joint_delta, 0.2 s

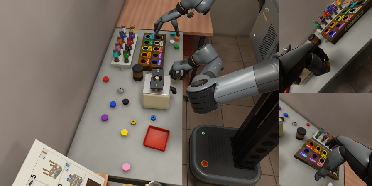R joints 47 100 -70 141 38 -50 79, 490 -261 996, 0 0 -100, 100 -1 0, 96, tips 17 -13 122, 29 106 123, 6 107 125, -18 107 121. L joints 65 29 -102 118 18 -81 109, 403 -79 857, 0 1 -100, -98 18 0, 16, tips 16 -30 124, 25 -63 124, 6 -62 124, -14 -43 56. Torso joints 702. Base. Camera 472 717 1642, 12 -64 -76, -99 -16 -2

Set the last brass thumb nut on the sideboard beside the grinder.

R499497499500497498502500 L481484466456463545512485t503482495i499508498m500507497r500500500
